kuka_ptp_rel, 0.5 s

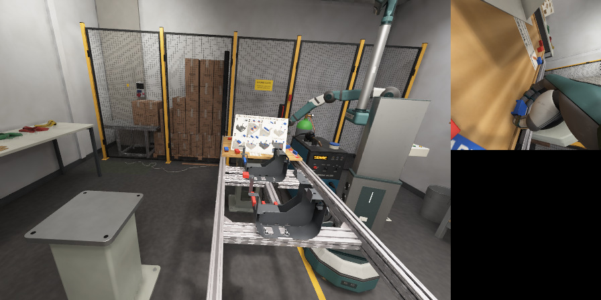R joints -69 89 48 -2 -41, 334 691 31, 45 8 -89, -19 98 -1, 31, tips 15 22 124, 22 67 125, 4 69 126. Torso joints 937. Base. Camera -1478 649 517, 91 26 -34, 29 -95 5

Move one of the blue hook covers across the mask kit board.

PTP_REL {A1 -0.01, A2 -0.27, A3 0.26, A4 0.01, A5 0.01}
GRIP(12.4)
SET_thumb({thumb_x 2.0, thumb_y 21.5, thumb_z -5.1})
SET_index({index_x -0.6, index_y -9.8, index_z -3.1})
SET_middle({middle_x 0.0, middle_y -9.2, middle_z -1.9})
